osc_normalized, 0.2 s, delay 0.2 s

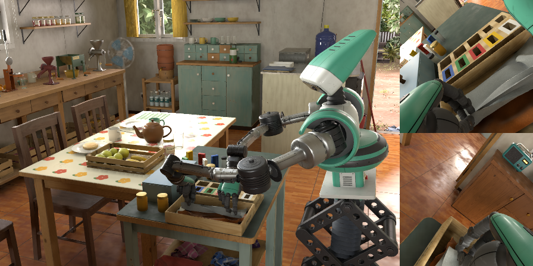R 362 260 865, 0 0 -100, -4 100 0, 0, tips 17 43 122, 25 53 126, 3 46 123, -10 43 56, -22 42 51. L 544 261 864, -1 -1 -100, -2 100 -1, 0, tips 18 -47 121, 24 -62 125, 6 -61 125, -10 -43 56, -22 -42 51. Base. Camera -70 1591 1594, 37 -88 -29, -92 -38 -2

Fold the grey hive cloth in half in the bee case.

[-0.003, 0.009, -0.022, 0.000, 0.000, 0.000, 1.00, 0.000, 0.000, 0.000, 0.000, 0.000, 0.000, 0.000, 0.000, 0.000, 0.000, 0.000, 0.000, 0.000, 0.000, 0.000, 0.002, 0.008, -0.023, 0.000, 0.000, 0.000, 1.00, 0.000, 0.000, 0.000, 0.000, 0.000, 0.000, 0.000, 0.000, 0.000, 0.000, 0.000, 0.000, 0.000, 0.000, 0.000, 0.000, 0.000, 0.000]
